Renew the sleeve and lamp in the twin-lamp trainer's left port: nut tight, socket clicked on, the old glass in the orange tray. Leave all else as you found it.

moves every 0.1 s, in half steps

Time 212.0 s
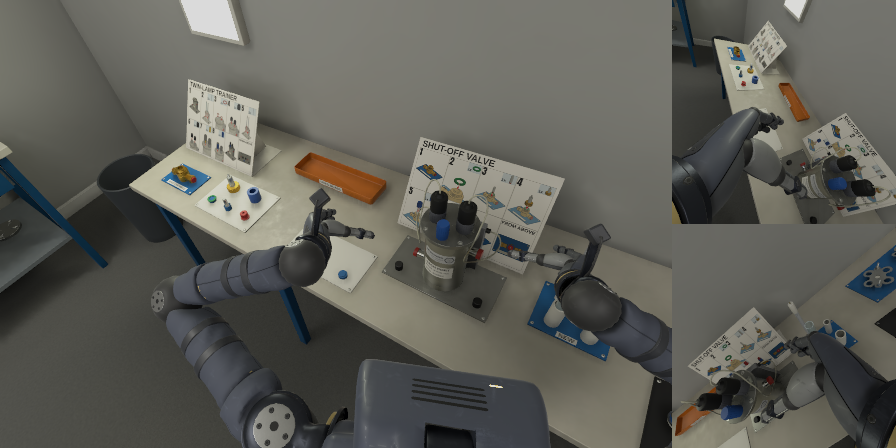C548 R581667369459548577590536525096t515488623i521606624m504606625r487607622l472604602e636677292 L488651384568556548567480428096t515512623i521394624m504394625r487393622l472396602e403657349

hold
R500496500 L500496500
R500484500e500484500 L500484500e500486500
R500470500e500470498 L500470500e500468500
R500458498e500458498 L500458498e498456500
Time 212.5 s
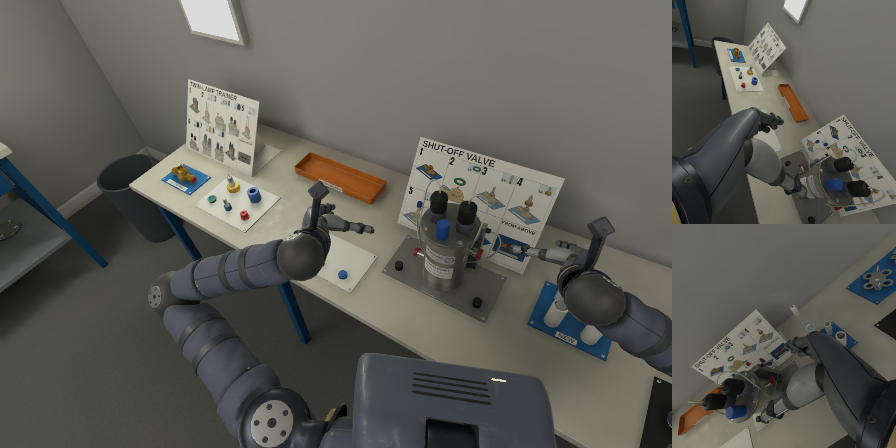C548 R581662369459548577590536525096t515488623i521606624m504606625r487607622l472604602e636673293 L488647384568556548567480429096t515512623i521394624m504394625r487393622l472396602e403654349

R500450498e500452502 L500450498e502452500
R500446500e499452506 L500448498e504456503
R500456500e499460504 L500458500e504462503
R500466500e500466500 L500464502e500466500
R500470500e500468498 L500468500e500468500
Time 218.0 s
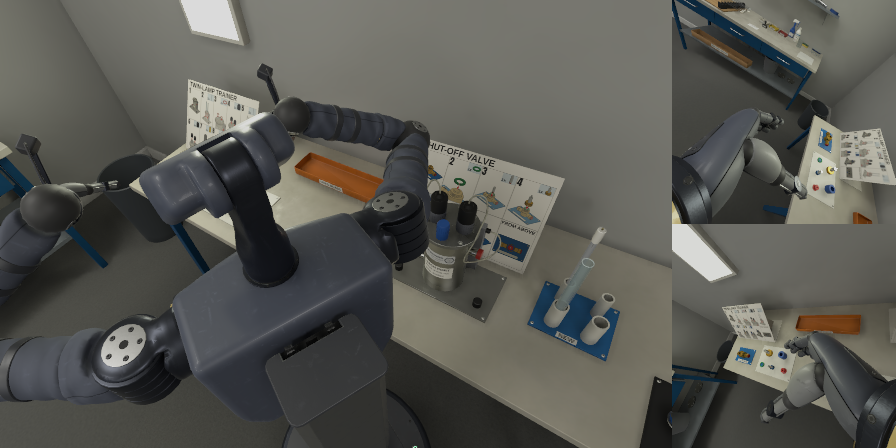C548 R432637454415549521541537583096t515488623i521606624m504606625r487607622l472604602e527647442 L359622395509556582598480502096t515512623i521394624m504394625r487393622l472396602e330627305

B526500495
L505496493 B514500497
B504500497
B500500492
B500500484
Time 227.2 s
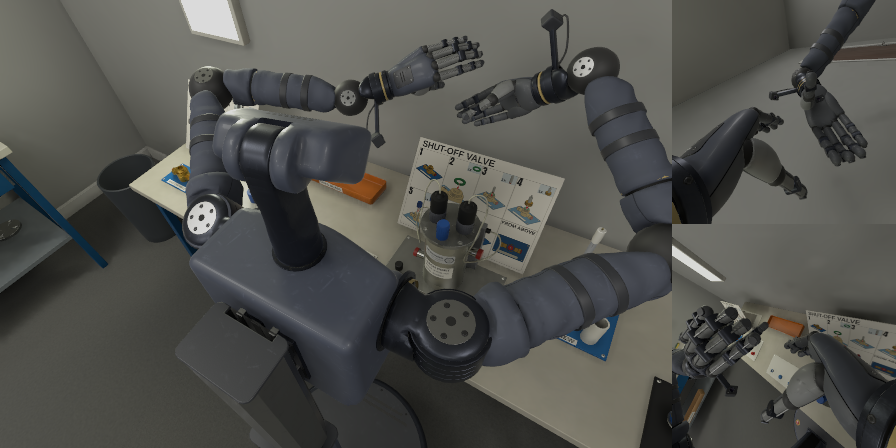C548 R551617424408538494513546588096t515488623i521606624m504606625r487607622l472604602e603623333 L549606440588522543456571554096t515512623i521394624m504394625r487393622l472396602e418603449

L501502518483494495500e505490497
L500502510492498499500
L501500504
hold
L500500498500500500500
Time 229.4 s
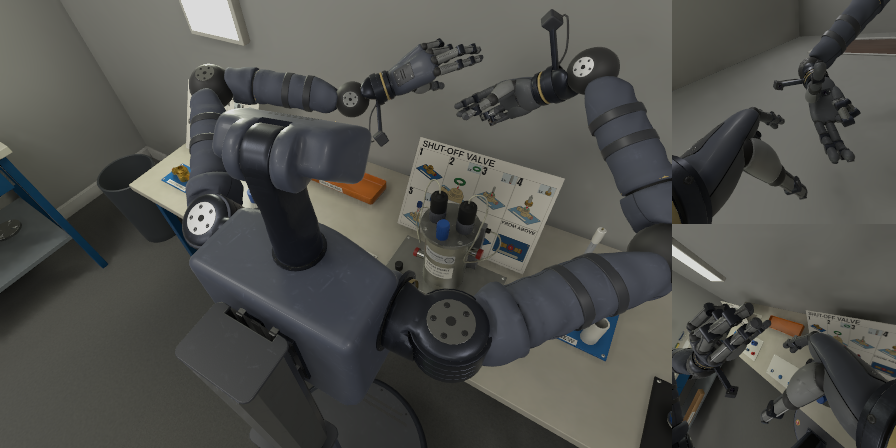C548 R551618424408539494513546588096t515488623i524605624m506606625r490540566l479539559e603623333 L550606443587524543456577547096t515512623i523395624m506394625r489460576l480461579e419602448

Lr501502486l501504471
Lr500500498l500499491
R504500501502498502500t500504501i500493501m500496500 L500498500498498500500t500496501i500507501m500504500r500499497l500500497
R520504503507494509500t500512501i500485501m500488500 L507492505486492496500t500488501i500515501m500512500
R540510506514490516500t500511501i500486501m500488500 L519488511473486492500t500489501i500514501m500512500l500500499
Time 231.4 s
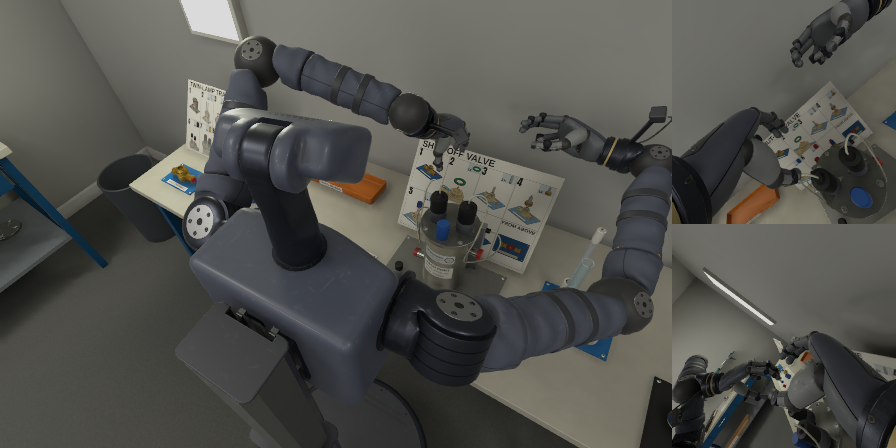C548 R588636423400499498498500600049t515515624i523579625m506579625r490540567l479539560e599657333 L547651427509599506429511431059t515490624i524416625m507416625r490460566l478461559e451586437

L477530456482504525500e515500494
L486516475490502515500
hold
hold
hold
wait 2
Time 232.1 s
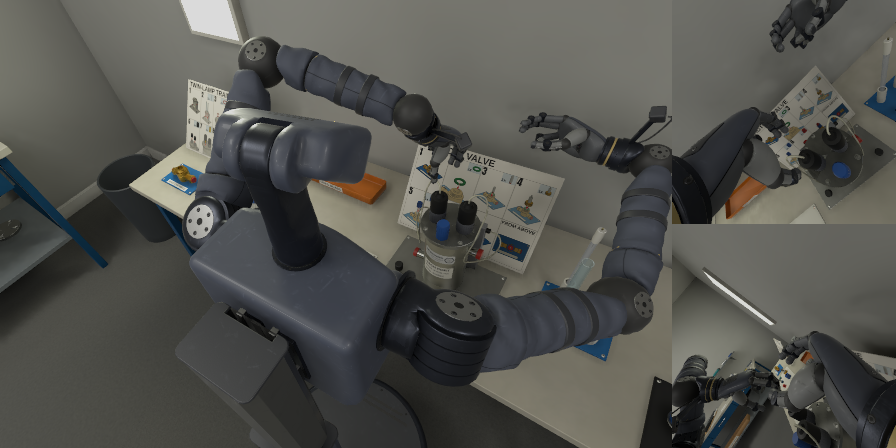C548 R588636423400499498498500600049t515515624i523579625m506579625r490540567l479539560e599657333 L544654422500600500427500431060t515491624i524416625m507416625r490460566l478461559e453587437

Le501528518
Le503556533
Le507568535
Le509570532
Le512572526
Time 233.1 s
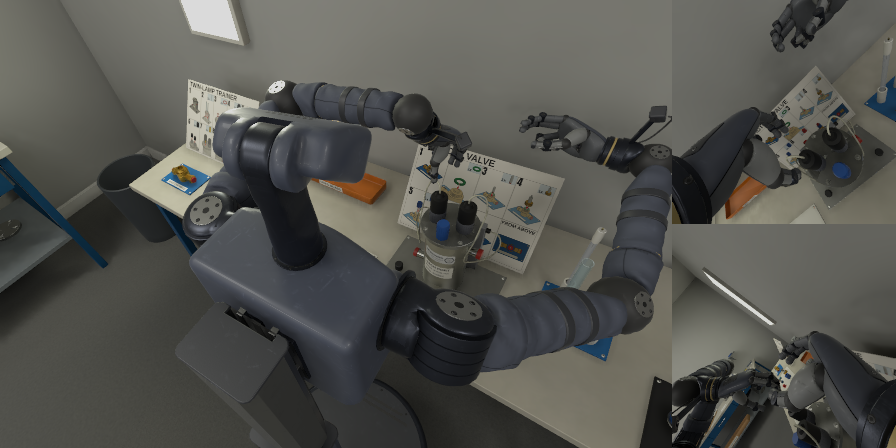C548 R588636423400499498498500600049t515515624i523579625m506579625r490540567l479539560e599657333 L544654422500600499427500431060t515491624i523416625m507416625r490460566l478461559e457616448

hold
L497524495
L497548495500502500500
L496564497
L498570500
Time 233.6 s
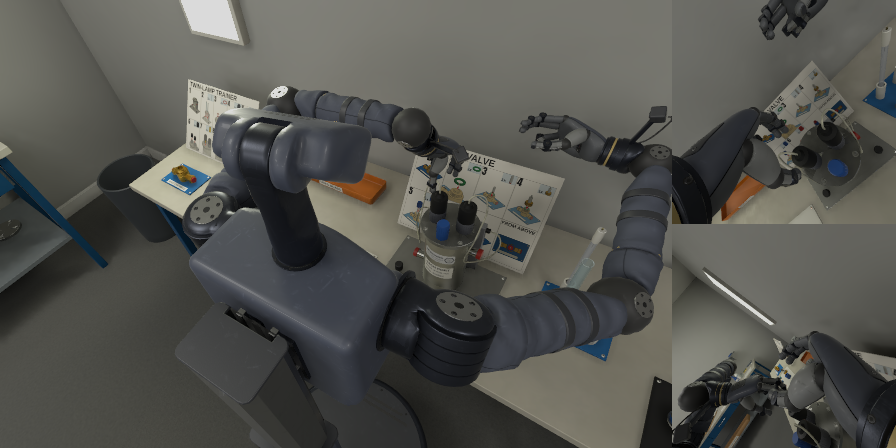C548 R588636423400499498498500600049t515515624i523579625m506579625r490540567l479539560e599657333 L544662421500600500427500432060t515491624i523416625m507416625r490460566l478461559e457621449

L498568498
L498562498
L498550500
L500536500
L500520500
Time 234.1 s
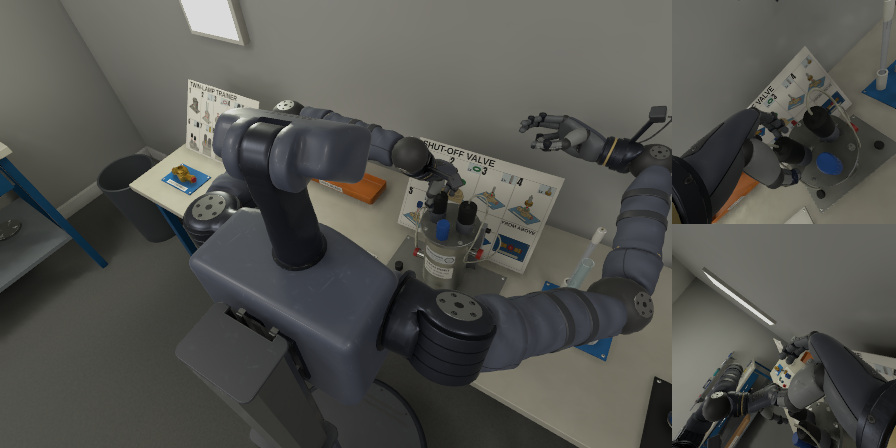C548 R588636423400499498498500600049t515515624i523579625m506579625r490540567l479539560e599657333 L543678421500600500427500432060t515491624i523416625m507416625r490460566l478461559e457630449

hold
L500502498502502500500
hold
L498500498500500500500
hold
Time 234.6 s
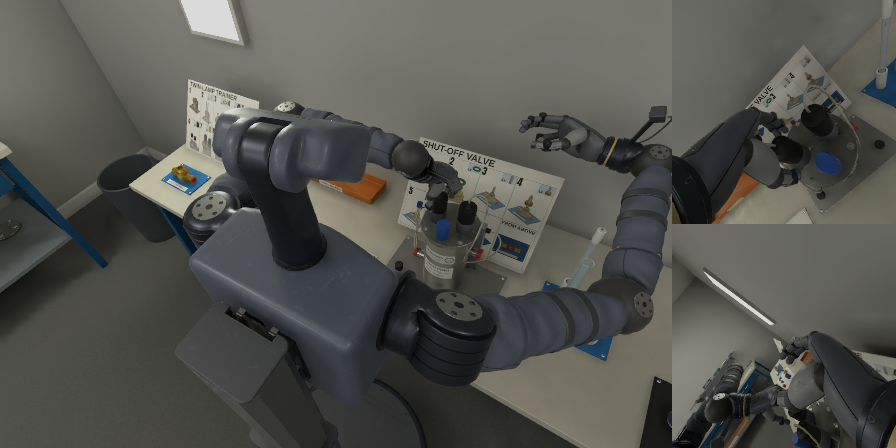C548 R588636423400499498498500600049t515515624i523579625m506579625r490540567l479539560e599657333 L543679421500600500426500432060t515491624i523416625m507416625r490460566l478461559e457630449

L500500500t500496500i500504500m500504500
Lt500488500i500512500m500512500
Lt500488500i500512500m500512500
Lt500489500i500512500m500512500
Lt500490500i500506500m500499500
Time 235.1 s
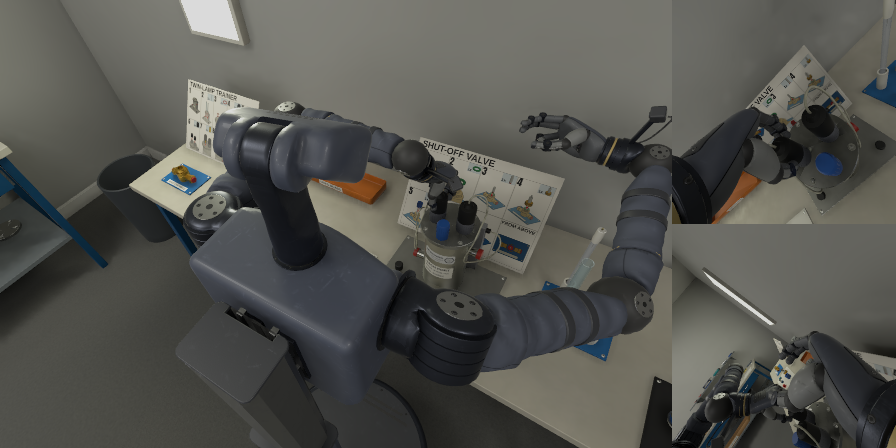C548 R589636423400499498498500600049t515515624i523579625m506579625r490540567l479539560e599657333 L544678422500600500426500432036t515478625i524428626m507425626r490460566l478461559e457630449

Lt500498499i500503499m500504499
Lt501485496i499510498m499511497r500500498l501500498
Lt503472490i498518495m499520494r500500497
Lt503464486i497522494m499523492l501500497
Lt503465486r500500497
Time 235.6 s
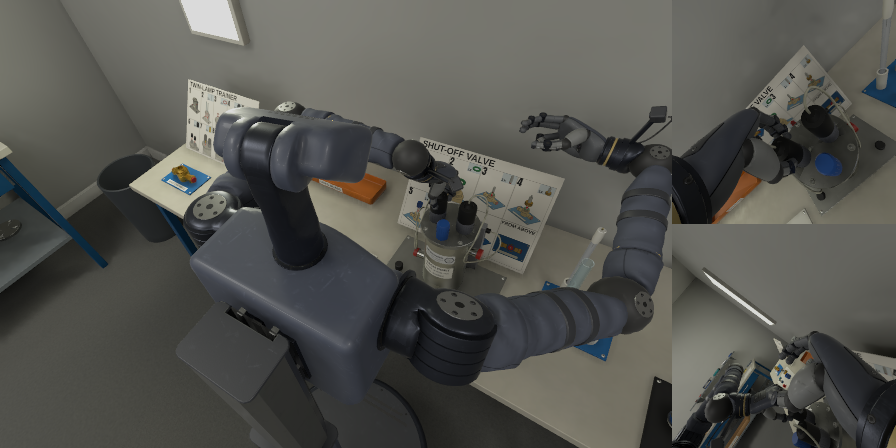C548 R589636423400499498498500600049t515515624i523579625m506579625r490540567l479539560e599657333 L544679421500600500426500432031t515475624i524431625m506426626r490460563l479461557e457630449

Li497520494r500500497l501500497
L496496499t504465486i498521494m500522492
L496490499m500523492r500500497l500500498
L496486499t504464485l500500498
L498480498t503463485i496522493m499524492r500500497
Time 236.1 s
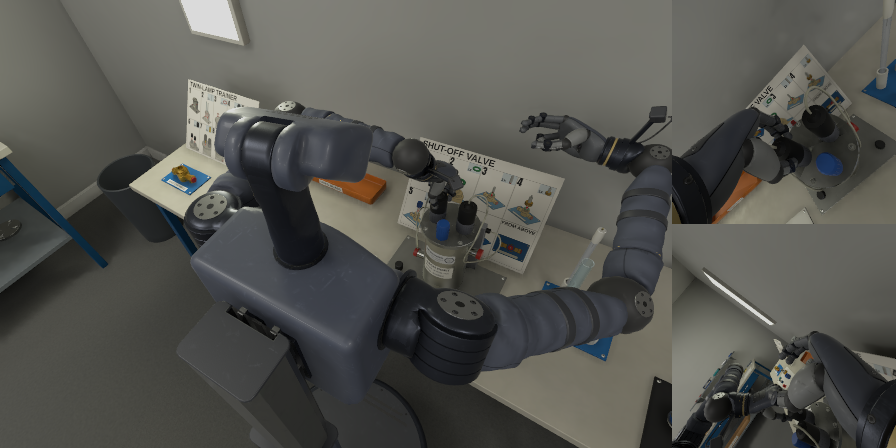C548 R589636424400499498498500600049t515515624i523579625m506579625r490540567l479539560e599657333 L544678422499600500426499432031t516475624i526432626m507427626r490460560l479461553e457630449

L497474495
L497470495t503462484m499525491r500499498l500499499
L497474495
Lt502468489i496518495m499521493r499499498l500499499
L502500502t501474492i497515496m499518494r499499498l500499499
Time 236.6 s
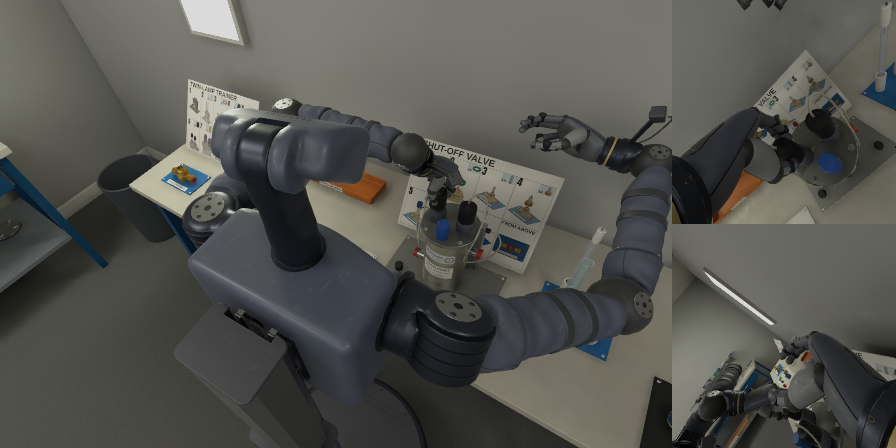C548 R588635423400499498498500600049t515515624i523579625m506579625r490540567l479539560e599657333 L543674421500600500426500432031t516476624i525433626m506428626r490459557l479460552e457628449

hold
Lt501475493i498514496m500516495r500499499l500499499
Lt501476493i498513496r500498499
Lt501475493
L498498498t501473492i497514496
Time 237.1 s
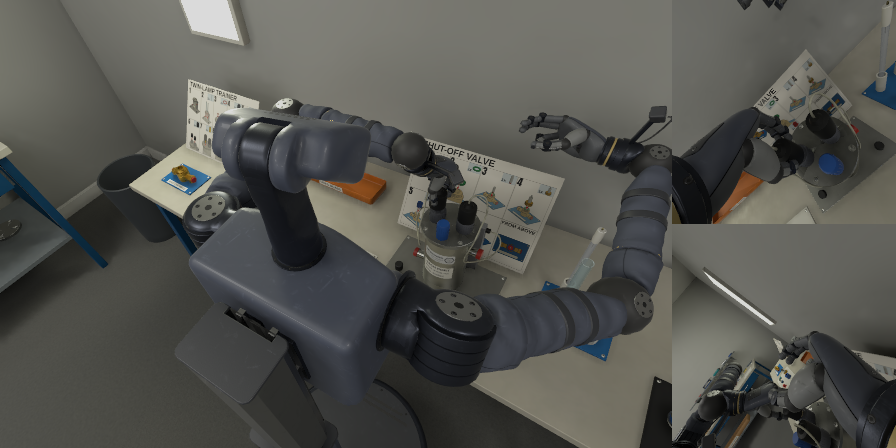C548 R588636423400499498498500600049t515515624i523579625m506579625r490540567l479539560e599657333 L543674421500600500426500432031t516478625i525434626m506429626r490457556l478459551e457628449

Lt502470491i497515496m499517494
Lt502469490i497515495m499518493
hold
Lm500518494
L498484500t502471492i498513496m500516495r500501501l500500501e496484501
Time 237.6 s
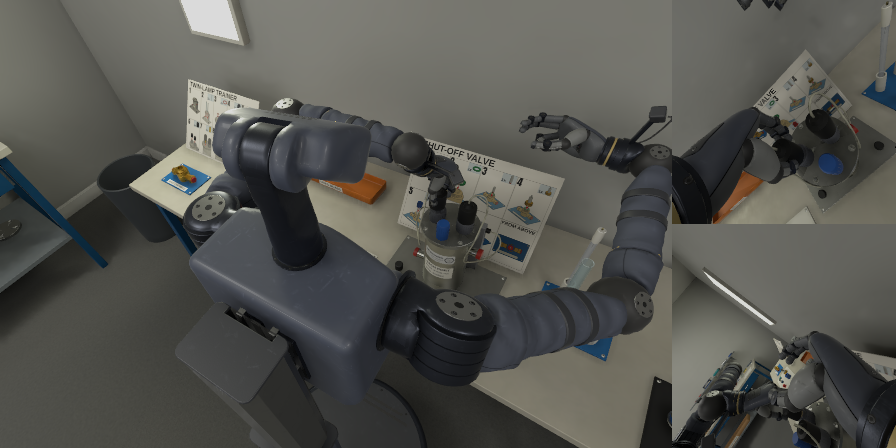C548 R588636423400499498498500600049t515515624i523579625m506579625r490540567l479539560e599657333 L543674421500600500426500432031t516478625i525434626m506429626r490457556l478459551e457628449

L498454500t500481496i498507498m500511497r500502503l501501503
L480442501500498500500t499492499i499501500m500505499r500501505l501502507
L447452500500496500500t499496499i499498500m500503499r500502506l500502505
L417476499500494500500t499494499m501503499l500501503
L399500500500494500500i499499499m501504498r500501504l500500502
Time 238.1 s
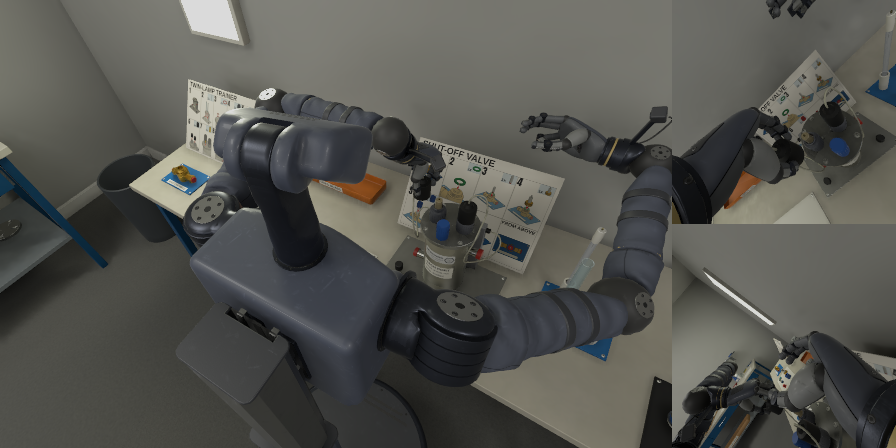C548 R589636423400499498498500600049t515515624i523579625m506579625r490540567l479539560e599657333 L530663421500600500429500430034t515479625i524431626m506428627r490459562l478461557e449622451

L399526498500494500500t499492499m501506498r500500505e420508518
L408550493500494500500t500491499i499501499r500500505
L429572487t500489498i500504499r500500502l501500501
L454592483500498502500t501482496i499509499m499510497r500500497l501500499
L471602481t502474492i499513497m499514495r500500497l501500497
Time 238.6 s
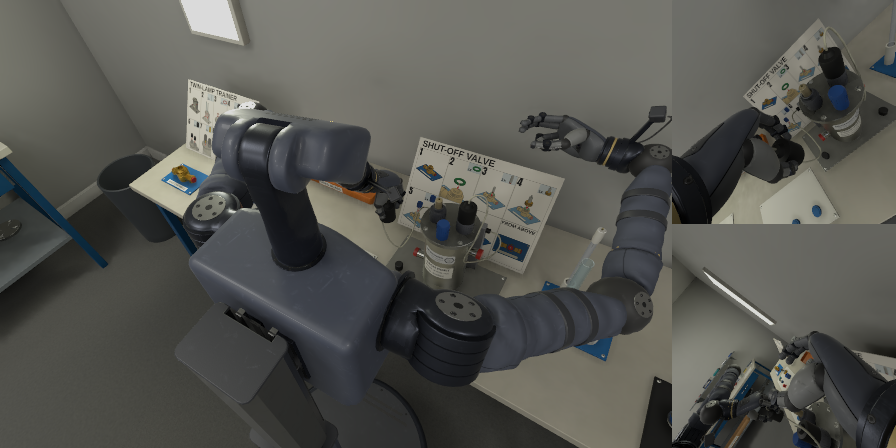C548 R588636423400499498498500600049t515515624i523579625m506579625r490540567l479539560e599657333 L511681418501600501431501427033t515478625i524432626m507428626r490460565l479461558e433631454

L479604480t502473492i498513497r500500497e498562498
L483606481t501481495i499509497m499511496r500500497e499562496
L483606481t501484496i499507498m500510497l500499498e499566492
L483604479t501485496m500509497r500500497l500499498e500568488
L483604479t501484496m500509497r500500497l500499498e498566486
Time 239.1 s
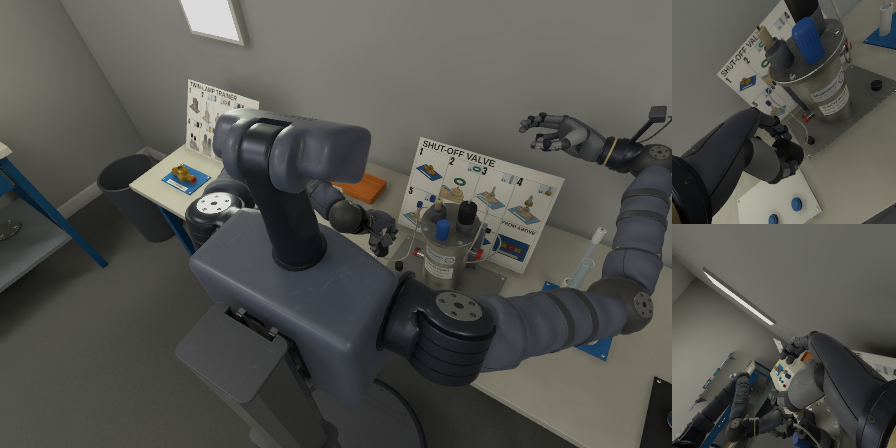C548 R588636423400499498498500600049t515515624i523579625m506579625r490540567l479539560e599657333 L506710412500600500431500427033t515478625i524433625m506428626r490460561l479460554e433649452

L484606483t501482496i499508498m500510497l500499498e495564483
L488606488t501480495r500499497l500499498e495560481
L493604493t501479495i498509498m500511497l500499498e497554481
L497598495r500499498e499550480
L498582498r500499498e499540484
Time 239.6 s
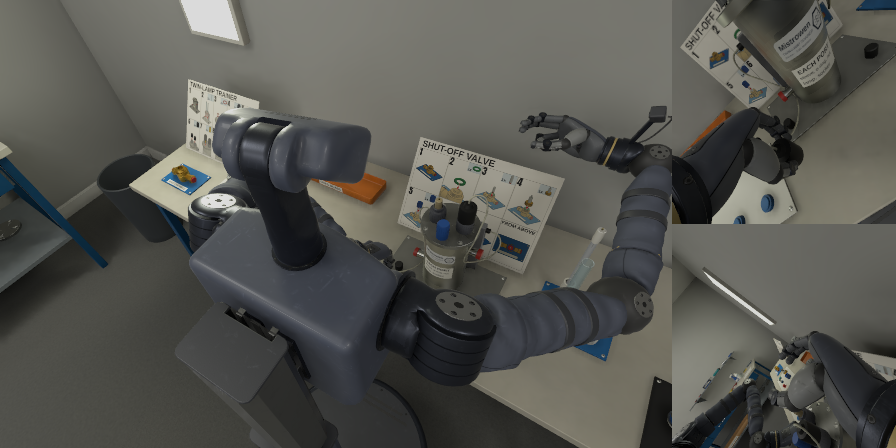C548 R588636423400499498498500600049t515515624i523579625m506579625r490540567l479539560e599657333 L504739410500600500431500427032t515478625i524433625m507428626r490459557l478458551e432665447

L498562500e500530486
L500546502t501480496r499499499e500522490
L500536500i499508498r499499499e501516492
L500522500t501481496m499510497
L500508500t501482496
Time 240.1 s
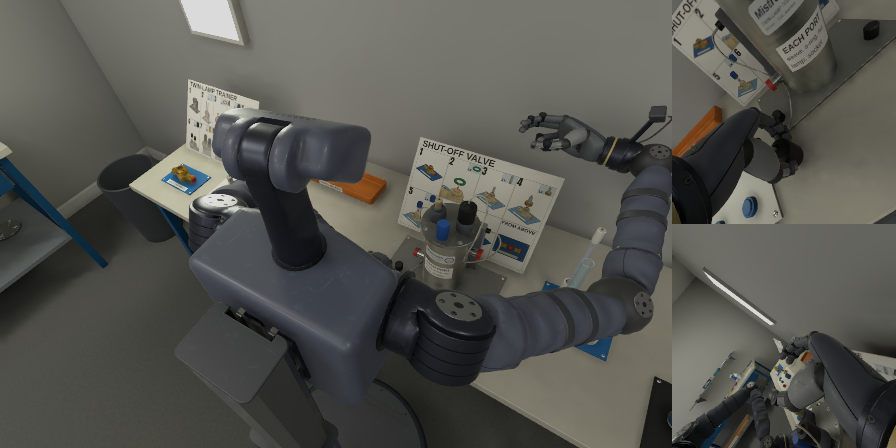C548 R588635423400499498498500600049t515515624i523579625m506579625r490540567l479539560e599657333 L504748410500600500431501427032t514478625i524433625m506428626r490457556l478458551e432670444

hold
Lm500510497
Lt502480495m500511497
Rt500505500i500498500m500499500r500500499 Lt502483496i499506498m500509497r500500501
Rt501517498i500492500m500493499r500500498l500500498 Lt501493499i499498500m500502499r501502503l501502502
Rt500506500i500497500m500498500r500500499l501500500 Lt501505499i500489500m501494499r500501505l500501504
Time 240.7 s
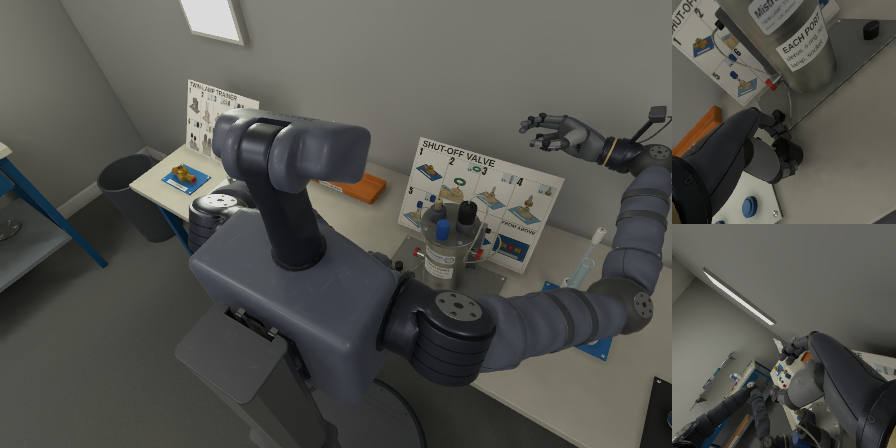C548 R588636423400499498498500600036t515524623i523575625m506575624r490540565l478539559e599657333 L504748410500600500431501427034t514478625i524431625m506427626r490458558l479459552e432670444

Rt501518496i499491498m500491498r500500498l500500498 Lt501509499i500487500m501491499r500501505l500502505
Rt500492501i500503500m500502501r500500501l500500501 L500504500t501511500i500488500m501491500r500501505l500501504
Lt500507500i500495500m500495500l500500502
Rt499487502 Lm500499500r500500505l501500502
Lt499500500r500500505
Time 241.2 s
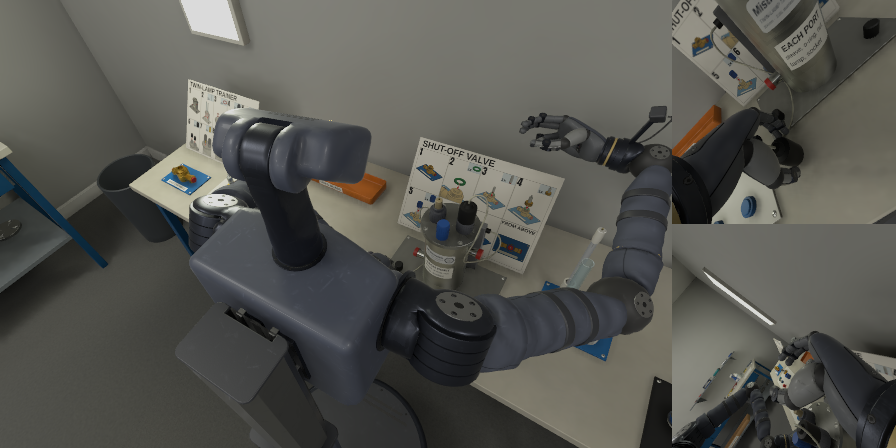C548 R588636423400499498498500600043t515518624i523576625m506576625r490540566l478539560e599657333 L504749410500600500431501427054t515488624i524419625m507419625r490460565l478460557e432671444

Lt500499500r500500506l500500502
Ll500500502
R496502499499500494500 L500484500
R488502498501498484500 L500454500
R482502497502498474500 L500424500r500500499e497462520
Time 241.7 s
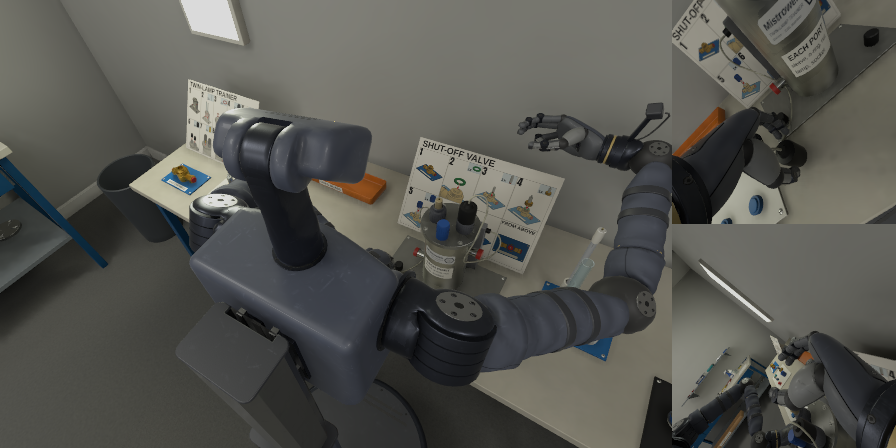C548 R587636423400507498498500600044t515517624i523576625m506576625r490540566l478539560e599656332 L504742410500600500431501427053t515487624i524419625m507419625r490460570l478461560e432669445

R476504496501498466500 L500402502r500500497e498450524
R475504494502500462500 L500394510500502500500r500500498e492440525
R473506494502500462500 L501392522500506500500r500500498e482430525
R473506494502498462500 L499394532500510502500e470420526
R472506496502498462500 L498398540500512502500e460416520
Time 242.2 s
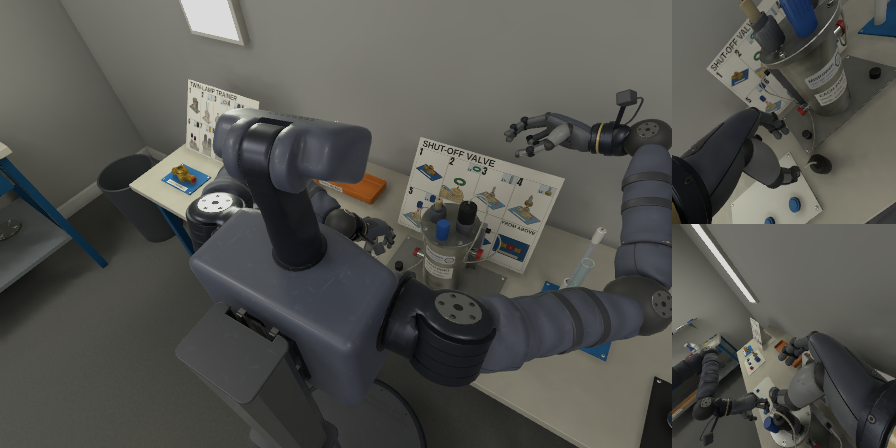C548 R580639421409542497496499600044t515517624i523576625m506576625r490540566l478539560e602651329 L504713416500600500427500431053t515487624i524419625m507419625r490460567l478461560e428651452

R472506498502498462500 L499400544500514500500r500500499e451414515
R470506495502498462500 L501398545500514500500
R471506493502500462500 L501398545498512500500
R471506493502500462500 L501398545496512497500
R470506495502498462500 L501402547491510493500e435442486
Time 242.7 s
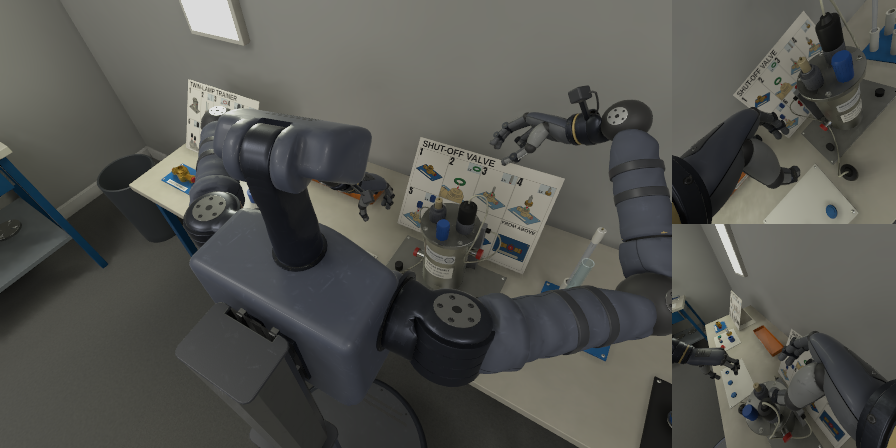C548 R573642420430571497495499600044t515517624i523576625m506576625r490540566l478539560e604645326 L504686428502600499420500441053t515487624i524419625m507419625r490460566l478461560e413630453

R468506495502498462500 L503408547482506487500e428456482
R468506495502500462500 L505422543475502480500
R470508495502498462500 L507440535471500477500
R470510495500498462500 L507454532469498477500
R468508495502498462500 L509458530469496477500
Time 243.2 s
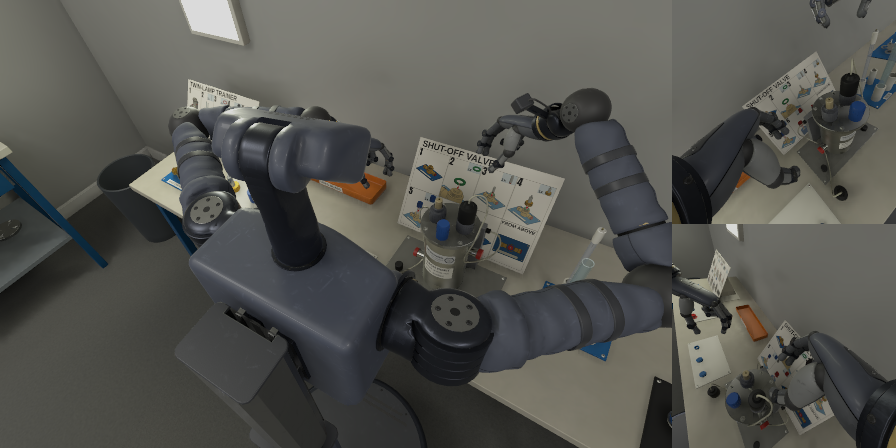C548 R566645419461592498493499600044t515517624i523576625m506576625r490540566l478539560e604639327 L506667437521594474419502441053t515487624i524419625m507419625r490460566l478461560e397625448

R468508495502498462500 L510460528469496477500
R468510495502500462500 L508458528469496477500
R464516496502498462500 L507458530471496477500
R456526499502498464500 L508460528472496475500
R444544505500498472500 L508460528470496475500
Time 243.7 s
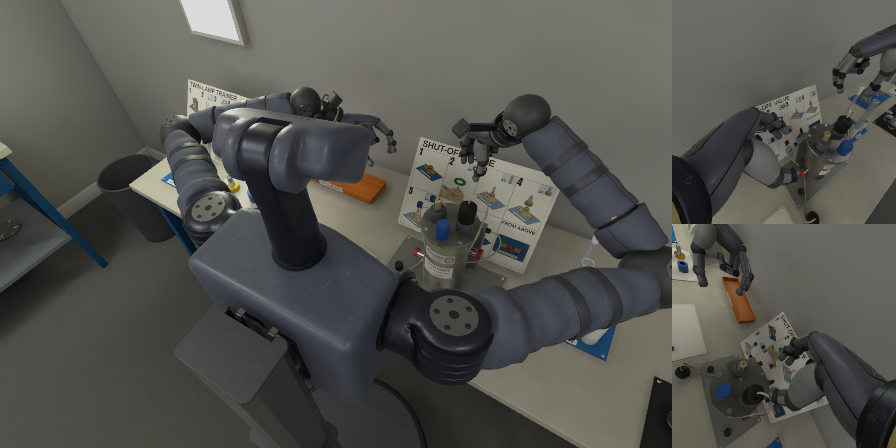C548 R557651418495600500491500600044t515517624i523576625m506576625r490540566l478539560e603635332 L509655444542577451422503438053t515487624i524419625m507419625r490460566l478461560e391629445

R433564514501496482500 L508460528469496477500
R435578516501494492500e486524536 L510462528469496477500
R449580512 L510462528469496477500
R468576507500498502500 L510462526469498477500
R486570502 L511464522471498477500
